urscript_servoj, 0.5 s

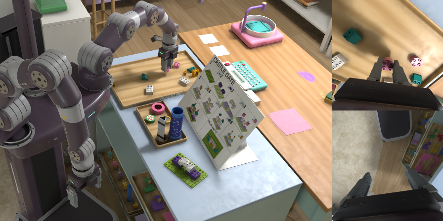R joints -12 18 31 122 0 10 11, 323 -133 148, 0 0 -100, 0 100 0, 94. L joints 94 67 15 54 0 44 -100, 22 711 53, 0 0 -100, 10 99 0, 30. Torso joints 738. Base. Camera 985 -687 1325, -41 61 -68, 79 61 7
servoj([-0.2022, 0.3059, 0.5368, 2.1332, 0.0017, 0.1667, 0.2002]) # right
rq_move(0) # right
servoj([1.6425, 1.1778, 0.2578, 0.9420, -0.0058, 0.7606, -1.7430]) # left
rq_move(173) # left
set_torso([0.738])
set_base([0.000, 0.000, 0.0000])

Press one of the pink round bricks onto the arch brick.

servoj([-0.2031, 0.3055, 0.5366, 2.1334, 0.0012, 0.1670, 0.2018]) # right
servoj([1.5180, 0.7977, 0.3869, 1.2903, -0.0071, 0.6657, -1.6212]) # left
rq_move(200) # left
set_base([0.000, 0.000, 0.0001])
